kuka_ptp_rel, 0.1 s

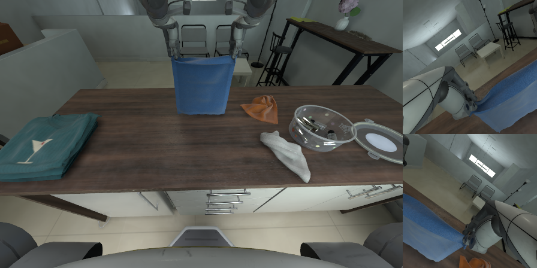R joints 120 55 -107 78 -83 51 -133, 744 -129 1181, 11 3 -99, 99 6 11, 0, tips 16 36 133, 24 50 134, 5 51 135, -11 51 132. L joints 127 50 -117 80 -80 48 -125, 736 102 1183, 12 -3 -99, -99 0 -12, 0, tips 16 -35 134, 24 -51 135, 8 -53 136, -11 -51 132. Torso joints 684. Base. Head 0 49. Camera 135 0 1379, 66 0 -75, 0 -100 0

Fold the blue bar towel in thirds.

R: PTP_REL {A1 0.34, A2 0.69, A3 -0.31, A4 2.06, A5 -1.01, A6 -0.22, A7 1.69}
L: PTP_REL {A1 0.57, A2 0.41, A3 -0.40, A4 2.07, A5 -1.09, A6 -0.27, A7 1.97}
